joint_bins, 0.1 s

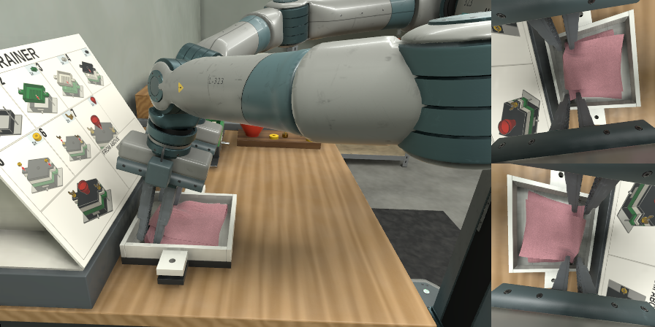R joints 83 -6 -97 58 76 -72 -19, 728 168 43, 24 3 -97, 97 -6 24, 16. L joints 84 41 -96 87 76 -69 -44, 734 295 44, 25 -6 -97, -97 5 -25, 16. Torso joints 686. Base. Camera 583 792 406, 0 -91 -42, -100 -1 3

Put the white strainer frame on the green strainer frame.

128 127 129 125 129 128 126 32 128 127 128 126 129 128 126 31 128 128 128 128
